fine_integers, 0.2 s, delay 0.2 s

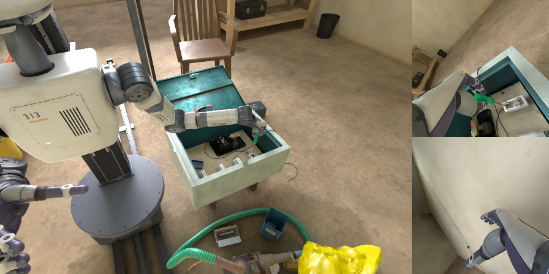R 498 53 921, 46 89 1, 80 -43 41, 96, tips 15 -12 123, 21 106 124, 4 106 125, -13 107 122, -28 104 102. L 75 753 396, -10 3 -99, 16 -99 -4, 11, tips 16 -34 124, 24 -59 125, 7 -62 125, -10 -41 61, -21 -40 55. Base. Camera 702 202 1200, -65 27 -71, 40 92 -2
49839,5301,92089,-14044,-13237,-18495,9600,1494,-1203,12307,2111,10564,12424,395,10632,12533,-1255,10667,12163,-2813,10436,10223,7517,75315,39619,-30951,-2497,1490,1124,1556,-3396,12433,2398,-5861,12491,657,-6180,12539,-951,-4076,6087,-2099,-3969,5494,0,0,0

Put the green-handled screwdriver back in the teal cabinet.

49836,5327,92095,-14050,-13240,-18490,9600,1492,-1200,12307,2112,10562,12425,393,10631,12533,-1256,10666,12164,-2814,10435,10224,7347,75304,39509,-30967,177,1471,0,1519,-3796,12333,2384,-5798,12473,645,-5881,12436,-958,-4085,6072,-2065,-3972,5486,-1,1,0
